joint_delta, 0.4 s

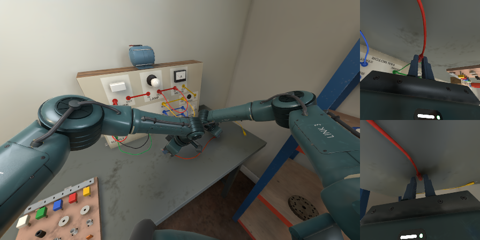R joints 93 34 -123 77 -114 75 -59, 579 -353 22, 22 -54 -81, 93 37 0, 20. L joints 99 -16 -117 70 83 -90 135, 485 -50 78, 38 44 -81, -76 65 0, 10. Torso joints 336. Base. Head -14 35. Camera 115 -21 501, 79 -20 -57, -24 -97 0

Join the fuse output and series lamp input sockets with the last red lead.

R488496499490496492503482 L499499500498500500498490 E499500
